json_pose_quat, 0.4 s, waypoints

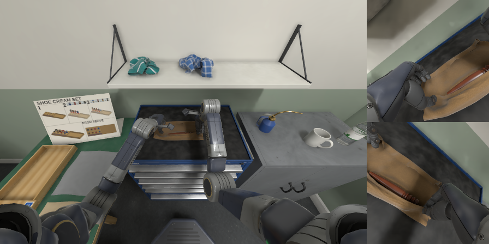R 573 -82 996, -26 4 -97, 97 5 -26, 0, tips 15 42 125, 17 53 126, 5 43 123, -13 47 122, -28 49 109. L 593 123 1012, 24 -8 -97, -97 4 -25, 45, tips 15 -17 124, 21 -76 125, 4 -77 126, -13 -77 122, -28 -79 109. Base. Head 0 46. Camera 115 1 1549, 70 0 -72, 0 -100 0
{"right": {"position": [0.573, -0.082, 0.996], "rotation": [0.108, -0.685, -0.716, 0.076], "gripper": 0.000, "thumb": [0.015, 0.042, 0.125], "index": [0.017, 0.053, 0.126], "middle": [0.005, 0.043, 0.123], "ring": [-0.013, 0.047, 0.122], "little": [-0.028, 0.049, 0.109]}, "left": {"position": [0.593, 0.123, 1.012], "rotation": [0.060, -0.685, 0.717, -0.115], "gripper": 0.045, "thumb": [0.015, -0.017, 0.124], "index": [0.021, -0.076, 0.125], "middle": [0.004, -0.077, 0.126], "ring": [-0.013, -0.077, 0.122], "little": [-0.028, -0.079, 0.109]}, "base": [0.000, 0.000, 0.000], "head": [0.002, 0.798]}

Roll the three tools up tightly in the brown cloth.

{"right": {"position": [0.573, -0.083, 0.996], "thumb": [0.017, 0.067, 0.115], "index": [0.019, 0.037, 0.121], "middle": [0.005, 0.041, 0.122], "little": [-0.027, 0.050, 0.109]}, "left": {"position": [0.566, 0.082, 1.022], "rotation": [0.092, -0.675, 0.712, -0.169], "little": [-0.027, -0.079, 0.109]}}
